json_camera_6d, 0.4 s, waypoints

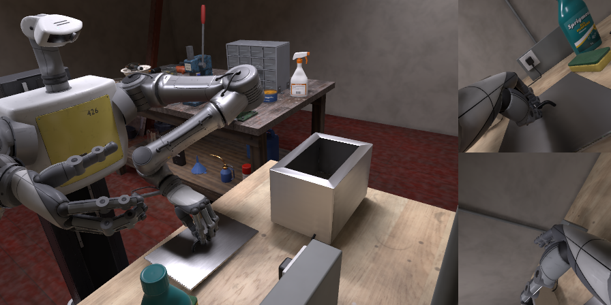R -160 31 497, 87 -36 33, 49 70 -52, 104, tips 9 -10 133, 25 112 135, 7 113 135, -11 113 131. L -66 221 871, 38 91 17, -68 15 72, 0, tips 17 -40 134, 25 -56 136, 7 -58 134, -11 -59 131. Camera 1467, -8 -89 -45
{"right": {"position": [-0.160, 0.031, 0.497], "rotation": [0.045, -0.621, -0.783, 0.490, 0.696, -0.525], "gripper": 0.104, "thumb": [0.009, -0.010, 0.133], "index": [0.025, 0.112, 0.135], "middle": [0.007, 0.113, 0.135], "ring": [-0.011, 0.113, 0.131]}, "left": {"position": [-0.066, 0.221, 0.871], "rotation": [-0.627, 0.392, -0.673, -0.679, 0.149, 0.719], "gripper": 0.000, "thumb": [0.017, -0.040, 0.134], "index": [0.025, -0.056, 0.136], "middle": [0.007, -0.058, 0.134], "ring": [-0.011, -0.059, 0.131]}}

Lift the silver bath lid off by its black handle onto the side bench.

{"right": {"position": [-0.160, 0.031, 0.497], "rotation": [0.044, -0.622, -0.782, 0.490, 0.695, -0.526], "gripper": 0.104, "thumb": [0.009, -0.010, 0.133], "index": [0.025, 0.112, 0.135], "middle": [0.007, 0.113, 0.135], "ring": [-0.011, 0.113, 0.131]}, "left": {"position": [-0.066, 0.226, 0.874], "rotation": [-0.627, 0.393, -0.673, -0.679, 0.148, 0.719], "gripper": 0.000, "thumb": [0.016, -0.057, 0.128], "index": [0.023, -0.045, 0.132], "middle": [0.006, -0.055, 0.133], "ring": [-0.011, -0.056, 0.131]}}
